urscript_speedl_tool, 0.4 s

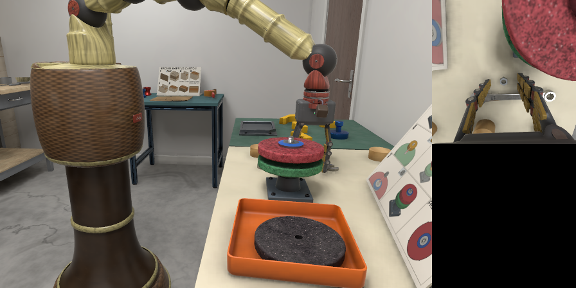R 257 294 805, -1 100 1, -100 -1 6, 66. Camera 324, 0 28 96, 100 0 0

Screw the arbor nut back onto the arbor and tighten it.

speedl(in_tool([0.000, 0.001, 0.016, 0.00, 0.00, 0.00]), a=5)
rq_move(198)
